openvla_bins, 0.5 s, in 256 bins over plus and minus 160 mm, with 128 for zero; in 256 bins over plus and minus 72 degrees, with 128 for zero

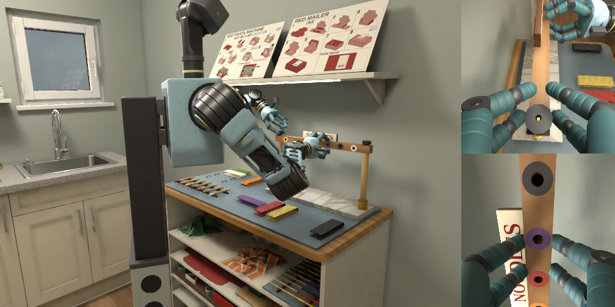R 379 -38 1255, 70 -17 69, 3 98 21, 21, tips 19 -18 131, 19 19 131, -19 19 131, -19 -18 130. L 240 -114 1424, 54 73 -42, -72 15 -68, 8, tips 19 15 129, 19 -9 127, -19 -21 130, -19 22 131. Base. Camera 1368, -2 -98 -20

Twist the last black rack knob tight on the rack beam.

127 128 128 128 128 128 14 128 128 128 128 128 128 128 128 128 128 128 128 129 127 133 127 40 111 100 128 136 129 128 118 129 128 117 130 128 139 130 128 128 128
